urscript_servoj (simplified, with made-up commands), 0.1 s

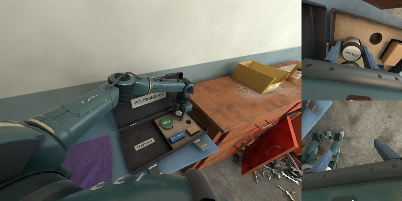R joints 112 76 -87 123 108 -107 35, 333 -320 292, 0 0 -100, 26 -97 0, 110. L joints 82 3 -102 51 92 -75 6, 566 21 39, 0 -1 -100, -67 -74 0, 54. Torso joints 435. Base. Head 20 41. Camera 108 29 531, 71 26 -66, 35 -94 0
right: servoj([1.9580, 1.3285, -1.5233, 2.1507, 1.8899, -1.8745, 0.6123])
right: rq_move(0)
left: servoj([1.4305, 0.0530, -1.7780, 0.8837, 1.6006, -1.3071, 0.1050])
left: rq_move(130)
set_torso([0.435])
set_base([0.000, 0.000, 0.0000])
set_head([0.3523, 0.7200])

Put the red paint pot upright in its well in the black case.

left: servoj([1.4554, 0.0696, -1.7648, 0.9172, 1.6045, -1.3313, 0.1187])
set_base([0.000, 0.000, 0.0002])
set_head([0.3499, 0.7200])
